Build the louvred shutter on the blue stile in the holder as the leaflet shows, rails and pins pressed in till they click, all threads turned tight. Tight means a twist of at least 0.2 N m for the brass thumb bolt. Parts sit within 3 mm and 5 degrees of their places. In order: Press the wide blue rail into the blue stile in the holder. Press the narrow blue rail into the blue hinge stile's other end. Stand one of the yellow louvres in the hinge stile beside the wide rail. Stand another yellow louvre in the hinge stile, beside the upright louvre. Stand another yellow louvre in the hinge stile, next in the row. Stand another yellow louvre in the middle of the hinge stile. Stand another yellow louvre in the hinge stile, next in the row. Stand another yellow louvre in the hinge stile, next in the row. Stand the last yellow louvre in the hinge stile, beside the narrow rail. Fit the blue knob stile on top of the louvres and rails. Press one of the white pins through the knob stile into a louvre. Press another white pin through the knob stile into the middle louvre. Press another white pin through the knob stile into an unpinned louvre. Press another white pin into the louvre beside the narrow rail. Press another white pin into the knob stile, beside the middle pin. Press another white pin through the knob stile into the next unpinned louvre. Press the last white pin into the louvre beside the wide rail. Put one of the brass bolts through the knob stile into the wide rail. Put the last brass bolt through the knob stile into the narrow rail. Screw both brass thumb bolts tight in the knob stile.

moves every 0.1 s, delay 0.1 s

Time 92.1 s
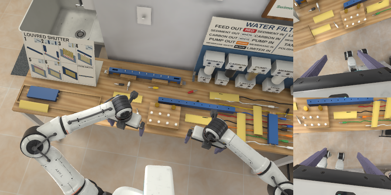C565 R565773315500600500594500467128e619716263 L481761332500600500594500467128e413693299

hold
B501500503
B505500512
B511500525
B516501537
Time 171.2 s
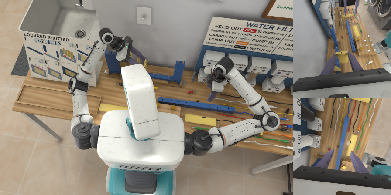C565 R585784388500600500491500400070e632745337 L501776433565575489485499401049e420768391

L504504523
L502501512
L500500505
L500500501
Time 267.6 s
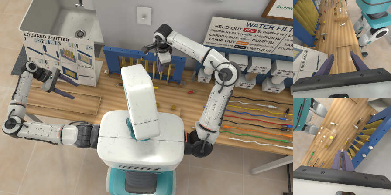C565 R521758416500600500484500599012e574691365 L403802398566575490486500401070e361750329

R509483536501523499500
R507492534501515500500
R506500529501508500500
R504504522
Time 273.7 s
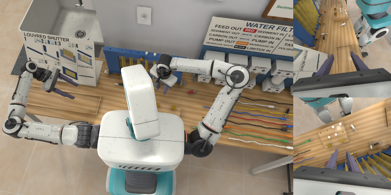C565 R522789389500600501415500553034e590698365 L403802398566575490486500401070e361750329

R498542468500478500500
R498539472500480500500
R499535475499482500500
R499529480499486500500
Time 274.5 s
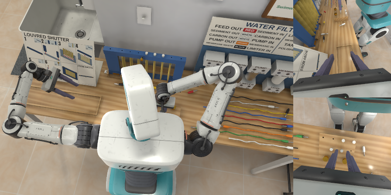C565 R522812372500600500401500515034e586706373 L403802398566575490486500401070e361750329

hold
hold
R501507500
R501514500
R501514500
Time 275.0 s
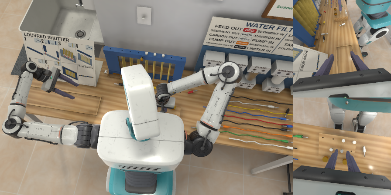C565 R522816372500600500401500515034e585707374 L403802398566575490486500401070e361750329

R500511500e493501503
Re495499501
R500502500
R500500500
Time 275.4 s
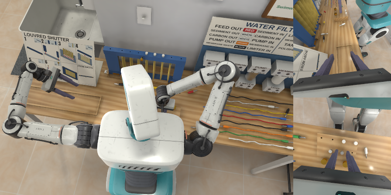C565 R522818372500600500401500515034e584708375 L403802398566575490486500401070e361750329

hold
R500500500500500500466
hold
hold
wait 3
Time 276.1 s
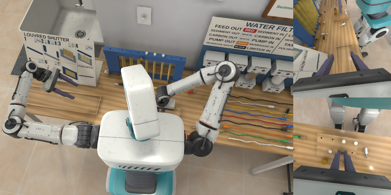C565 R522818372500600500401500515012e584708375 L403802398566575490486500401070e361750329

hold
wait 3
R500485500
R500469501
R501460505500496499500
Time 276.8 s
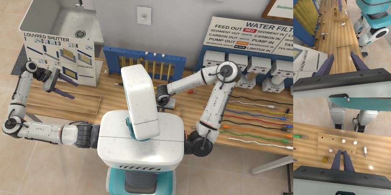C565 R522812372499600500401499515012e587705372 L403802398566575490486500401070e361750329

R503458511500491499500
R505457520499483500500
R507457527499476500500
R508459532500473500500
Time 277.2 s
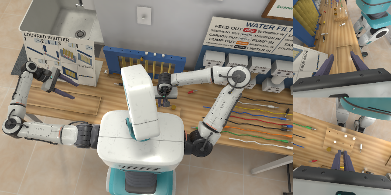C565 R524791382499600500401499486012e594703366 L403802398566575490486500401070e361751329

R509460534500471499500
R509461536500470499500
R509461537500469499500e499500501
R510463538501468499500
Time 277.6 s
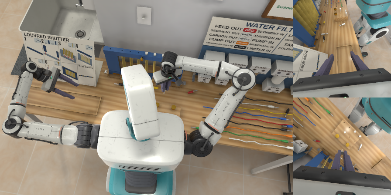C565 R527775395500600500414500449012e596705366 L403802398566575490486500401070e361750329

R509464538501468500500
R510466539501467500500
R510468539501467499500
R509471538501468499500
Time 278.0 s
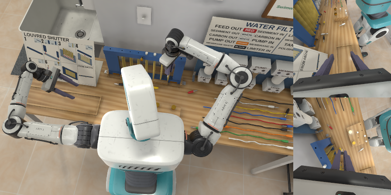C565 R531760412499600500448500414012e592706369 L403802398566575490486500401070e361750329

R509475538501469499500
R509484537501476499500
R508492534501484499500
R506500529501491499500
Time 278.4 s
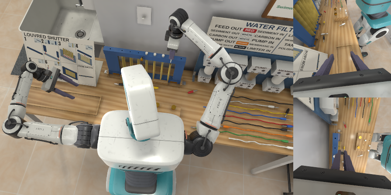C565 R535752428500600500482500402012e583707375 L403802398566575490486500401070e361750329

R504504522
R502504512
hold
hold
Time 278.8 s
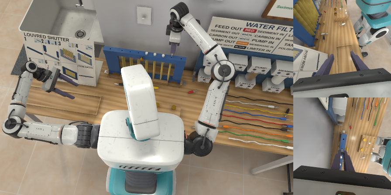C565 R536753434500600501485501401012e580709377 L403802398566575490486500401070e361750329

hold
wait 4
R499501500
R499503500
R499504500
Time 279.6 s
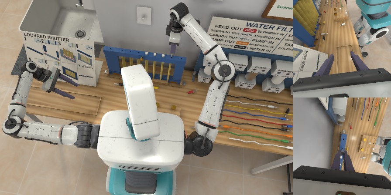C565 R535754434501600501485501401012e580709377 L403802398566575490486500401070e361751329

R500504501
R501504500
R500504500
R500504500
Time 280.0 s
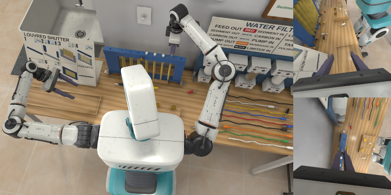C565 R536756434500600501484501401012e581710377 L403802398566575490486500401070e361751329

R500503500
R500502500
hold
hold
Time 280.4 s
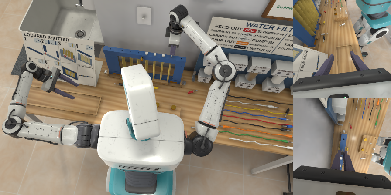C565 R536757434500600501484501401012e581710377 L403802398566575490486500401070e361751329

hold
R500505500e501499499
R500511500e503501500
R500514500
R500516500
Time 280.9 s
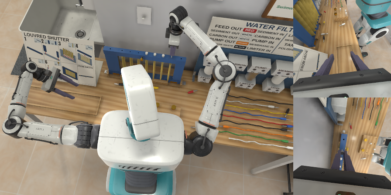C565 R535760434501600501484501401012e582711377 L403802398566575490486500401070e361750329

R500516500
R500514500
R500512500
R500510500
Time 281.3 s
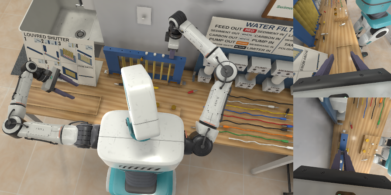C565 R535766434501600501484501401012e584713378 L403802398566575490486500401070e361750329

R500508500
R500511500
R500512500
R500513500
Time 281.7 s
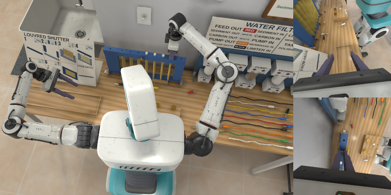C565 R535767434500600502484502401012e585714378 L403802397566575490486500401070e361750329

hold
hold
R500506501498500500522
R500500501
R500499500
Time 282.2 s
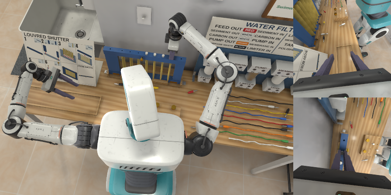C565 R535767434500600500484500401012e584714378 L403802398566575490486500401070e361751329

R500499500
R500499500501500500500
hold
hold
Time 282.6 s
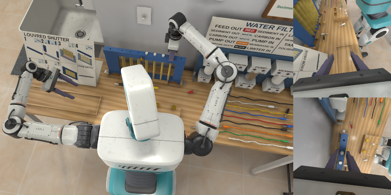C565 R535767434500600501484501401034e584714378 L403802398566575490486500401070e361750329

hold
R500490499
R500482497
R499484490500500499500
R499492481499500497500
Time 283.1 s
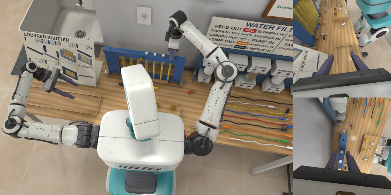C565 R535762432501600501484501401034e584711377 L403802398566575490486500401070e361750329

R500500471499500496500
R500507464499500495500e514493489
R499514458499500494500e514494489
R498521455498500494500e512497492
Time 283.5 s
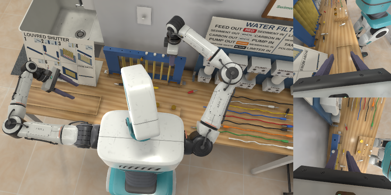C565 R535764417509600500484502401034e589708373 L403802398566575490486500401070e361751329

R499526455498500494500
R499530457498500494500
R499533460498500495500
R499535462497500495500
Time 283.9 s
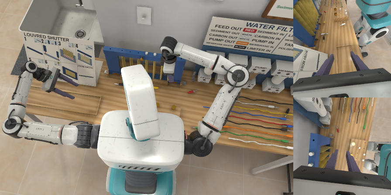C565 R535777398517598499485502401034e593709371 L403802398566575490486500401070e361751329

R499537463498500495500
R498538465498500495500e494505507
R498540467498500496500e491506509
R499540469499500496500
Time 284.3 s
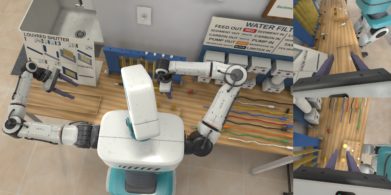C565 R535791384524597497485501401034e590712374 L403802398566575490486500401070e361750329

R499538471499500497500
R499534475499500497500
R499528481499500498500
R500520487499500499500
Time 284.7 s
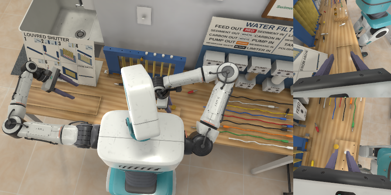C565 R535807373530595496485501401034e584717379 L403802398566575490486500401070e361750329

R500511493
hold
R500500500500500500500
hold
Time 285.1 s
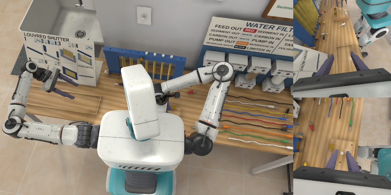C565 R535811370530595496485500401034e583718380 L403802398566575490486500401070e361750329

hold
R500507500
R500514500
R501514500
R501511500
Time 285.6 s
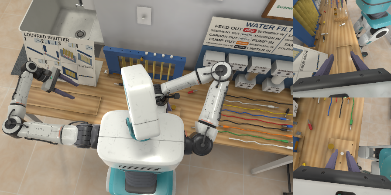C565 R535816370530595495485500401034e583721382 L403802398566575490486500401070e361750329

R500506499
hold
R500500500
hold
R500500500500500500466
hold
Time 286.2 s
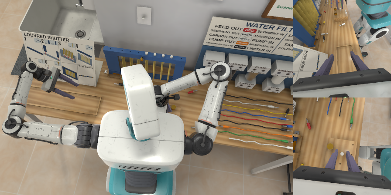C565 R535817370530595496485500401034e582722382 L403802398566575490486500401070e361750329

hold
hold
hold
R500500501
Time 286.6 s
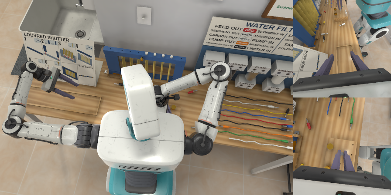C565 R535817370530595496485500401012e582722382 L403802398566575490486500401070e361750329

hold
hold
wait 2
R500485500
R500469500e505480490
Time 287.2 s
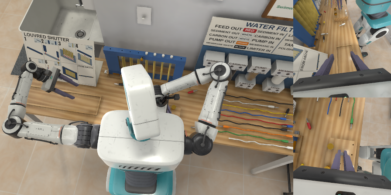C565 R535817370530595495485500401012e583721381 L403802398566575490486500401070e361750329

R497461505500497500500
R492461511499492501500
R486462521499486502500
R480462529499480503500
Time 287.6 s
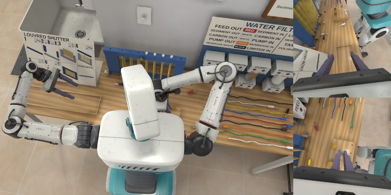C565 R532798375529596499497500400012e585712377 L403802398566575490486500401070e361750329

R477463534499476503500
R475463536499475503500
R474464537500474503500
R474466538501473503500e484493501
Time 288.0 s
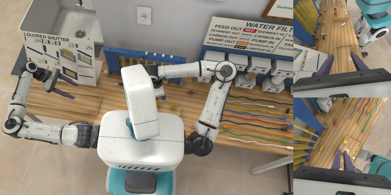C565 R522784388524597505528498404012e580710378 L403802398566575490486500401070e361750329

R474467539502473502500e482493501
R473467540502472501500e479495503
R473468540502471500500e477496503
R472470541503471500500
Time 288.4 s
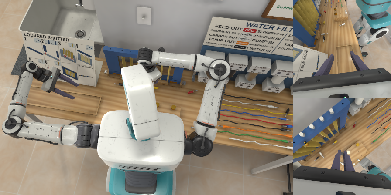C565 R510769405517597515565500424012e571708378 L403802398566575490486500401070e361750329

R472471541504471499500
R472472542504471499500
R472474542504471498500
R474478540505473498500
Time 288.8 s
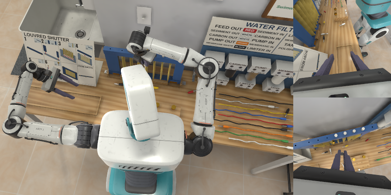C565 R498756422510597524591501458012e558707379 L403802398566575490486500401070e361751329

R481486537505480498500
R490494533504487499500
R497501529502493499500
R501504523
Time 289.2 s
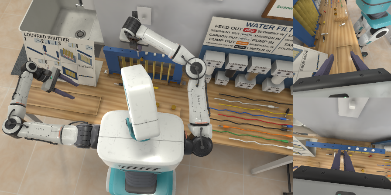C565 R491751437505595530599500483012e548709379 L403802398566575490486500401070e361751329

R502504513
hold
hold
hold
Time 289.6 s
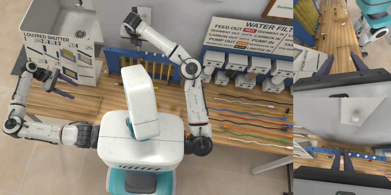C565 R491752442505595531599500484012e547710380 L403802398566575490486500401070e361751329

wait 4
R499501500
R499503500
R499504500
R500504500
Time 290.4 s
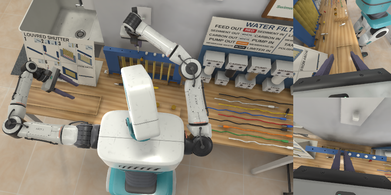C565 R491753442505595531599500484012e547710380 L403802398566575490486500401070e361751329

R500504500
R500505500
R500505500
R500504500
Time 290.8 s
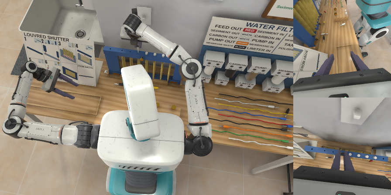C565 R491755442505595531599500484012e548711381 L403802398566575490486500401070e361751329

hold
hold
hold
R500505500
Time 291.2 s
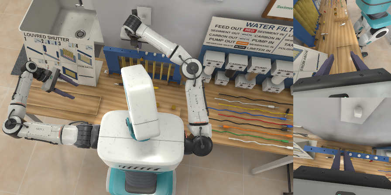C565 R491756442505595531599500484012e548711381 L403802398566575490486500401070e361751329

R500511500
R500515500
R500516500
R500515500
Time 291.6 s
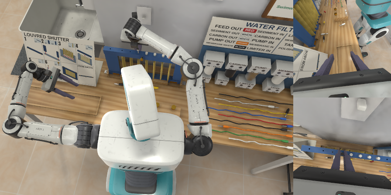C565 R491761442505595531599500484012e550714382 L403802398566575490486500401070e361751329

R500514500
R500512500
R500510500
R500508500
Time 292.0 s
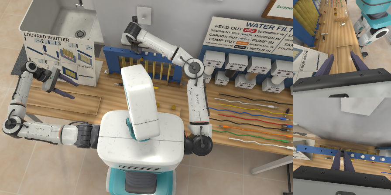C565 R491766442505595531599500484012e551715383 L403802398566575490486500401070e361751329

R500511500
R500513500
R500513500
hold
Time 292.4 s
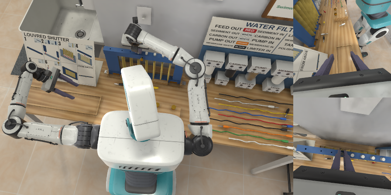C565 R491766442505594532599501484012e552716383 L403802397566575490486500401070e361751329

R500514500
hold
hold
R500507500498499500522
R500501500
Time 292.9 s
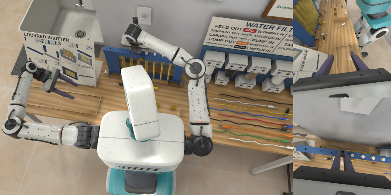C565 R491766442505594533599501484012e552716383 L403802397566575490486500401070e361751329

R500500500
hold
R500499500
hold
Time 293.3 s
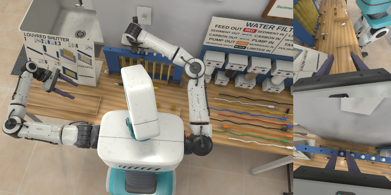C565 R491766442504595531599500485034e552716383 L403802398566575490486500401070e361751329

hold
hold
R500491496 L513499495503505502464
R502482493 L528499490506510504500
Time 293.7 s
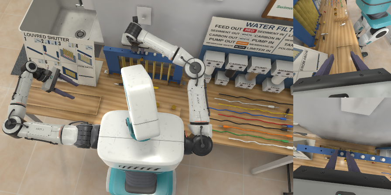C565 R491765441504595531599500485034e552715383 L405802397565575490483501402070e361749329

R510484489 L539498485508514506500
R519492486499501500500 L544498483509517507500
R529498483498500500500 L547498483509519506500e503530510
R537502479498500500500 L548499483508519506500e508543521
